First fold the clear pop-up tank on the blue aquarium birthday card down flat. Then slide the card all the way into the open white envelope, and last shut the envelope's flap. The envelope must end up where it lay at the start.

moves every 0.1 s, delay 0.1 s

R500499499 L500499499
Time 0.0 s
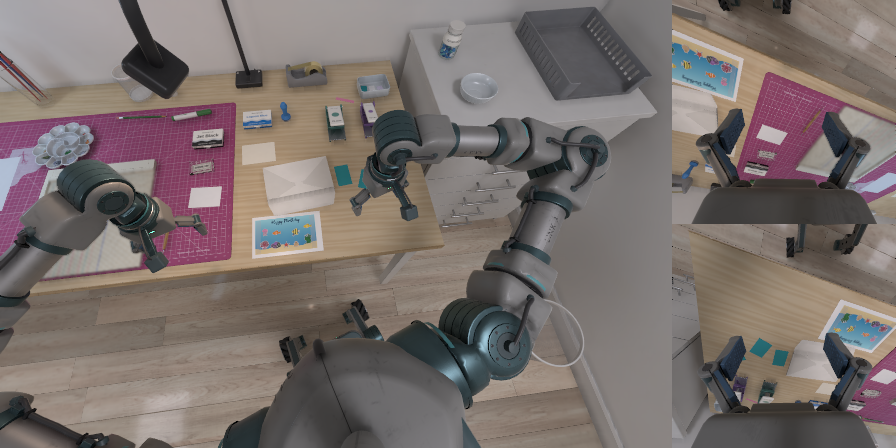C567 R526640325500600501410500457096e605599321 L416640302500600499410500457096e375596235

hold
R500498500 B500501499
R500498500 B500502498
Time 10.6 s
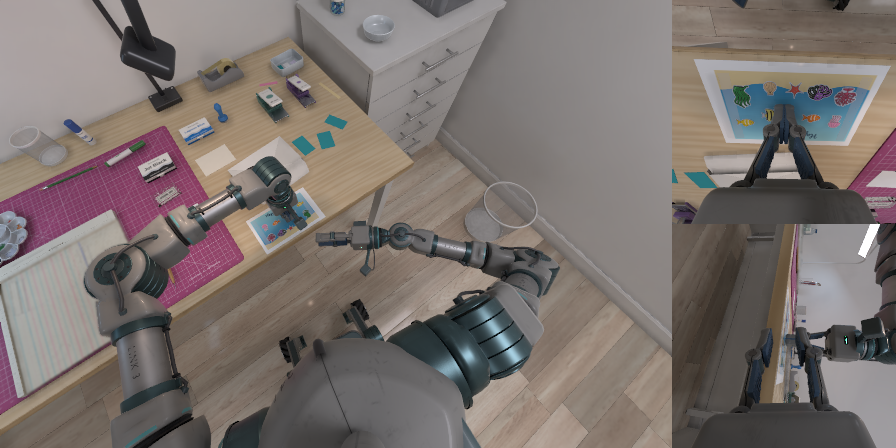C567 R492682317401511504489401497030e619662285 L467682334500600501417500444000e412616277

R495505489497505509500e468549434 L512502480
R498502495e483520470 L513502479
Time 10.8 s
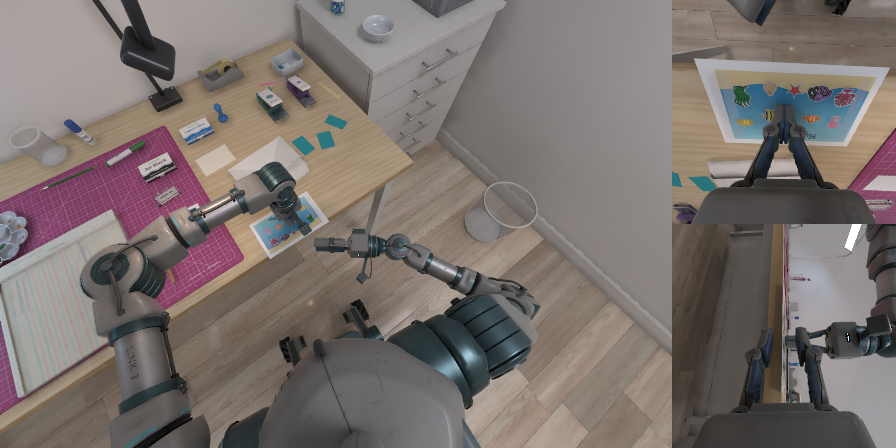C567 R491684314400502508498400500030e612677267 L469682330500600501417500444000e411615277

L511502483
R499499500 L507502489
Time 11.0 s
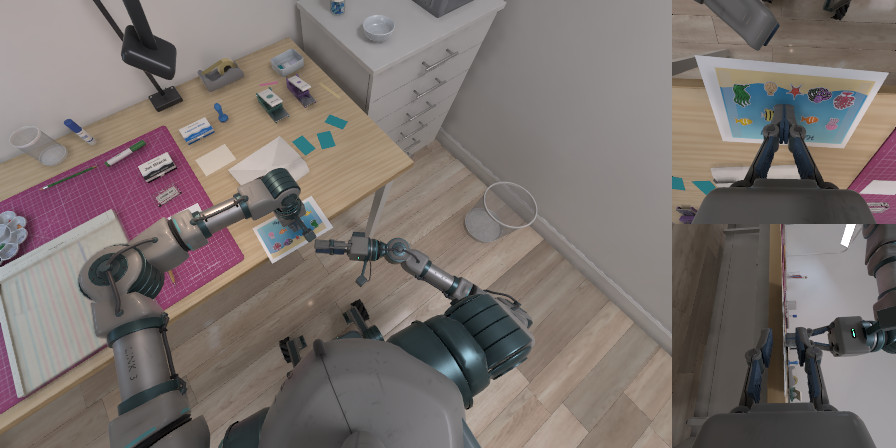C567 R491684314400500509500400500030e609682259 L472682326500600501417500444000e411615277

L503502494
hold
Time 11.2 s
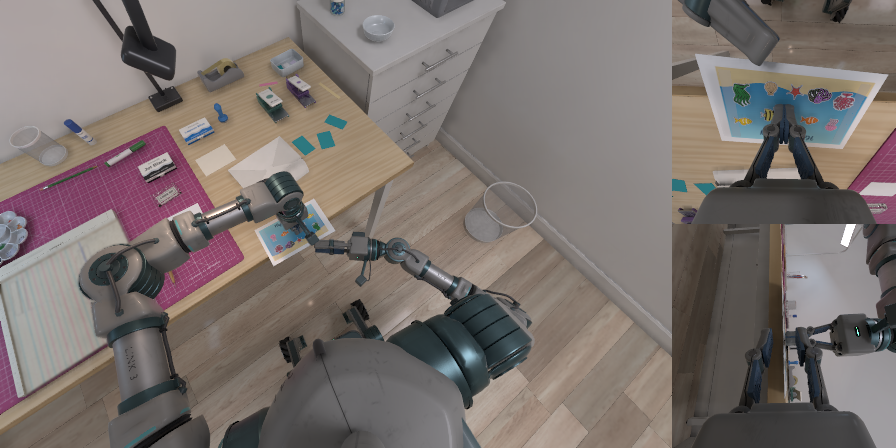C567 R491685314400500509500400500030e608682259 L473682325500600500417500444000e411615277

L500495498
L500486498
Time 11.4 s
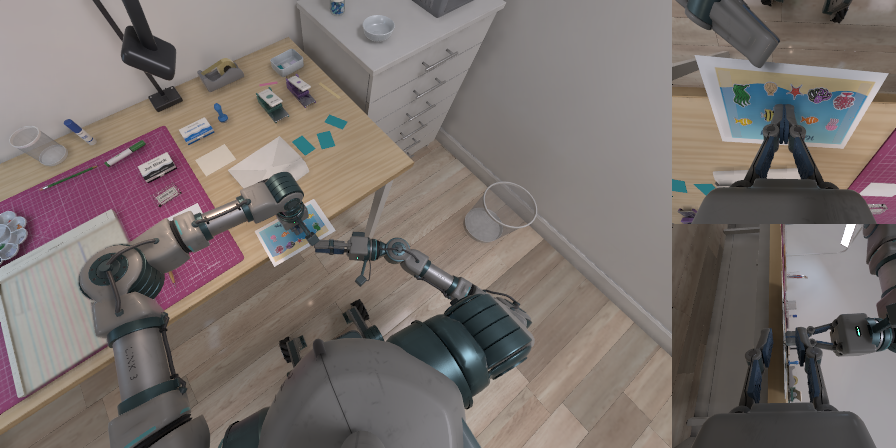C567 R491685314400500509500400500030e608682259 L474682325500600500417500444000e411615277

L492479512
L481479531
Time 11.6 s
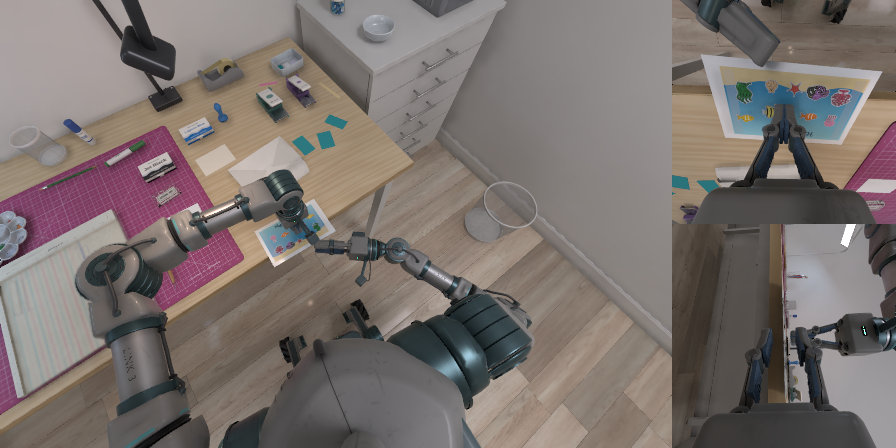C567 R491685313400500509500400500030e608682259 L473679325500600500417500445000e411614276

L475480542
L474481544e517493509
